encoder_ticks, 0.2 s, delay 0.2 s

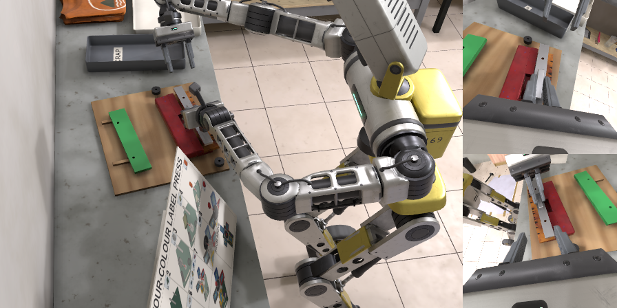R joints 76 41 -49 29 -74 116 -106, 516 -353 116, -16 76 -63, 98 21 0, 56. L joints 78 2 -90 74 -99 33 -2, 496 -216 71, 23 -77 -59, -96 -28 0, 14. Torso joints 324. Base. Camera 616 981 1314, -13 -63 -77, -99 14 5
2915,2516,1488,2375,1201,3369,846,56,2941,2070,1022,2888,918,2419,2021,14,324,0,0,2048

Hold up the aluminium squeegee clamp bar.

2915,2515,1488,2374,1200,3369,844,56,2944,2071,1025,2891,920,2421,2023,9,324,0,0,2048
